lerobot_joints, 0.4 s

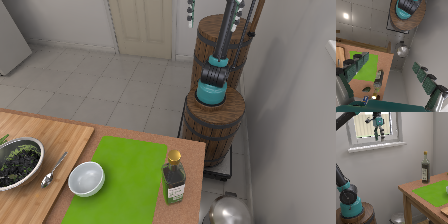R joints 13 -19 57 0 90 -13, 491 -104 423, 0 0 -100, 0 100 0, 116. Camera 1104 -114 710, -64 -14 -75, -20 98 -1
{"j1.pos": 12.8, "j2.pos": -18.6, "j3.pos": 56.6, "j4.pos": 0.0, "j5.pos": 90.0, "j6.pos": -12.8, "grip.pos": 100}

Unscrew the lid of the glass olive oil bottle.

{"j1.pos": 12.4, "j2.pos": -16.7, "j3.pos": 58.1, "j4.pos": 0.0, "j5.pos": 90.0, "j6.pos": -3.9, "grip.pos": 66}
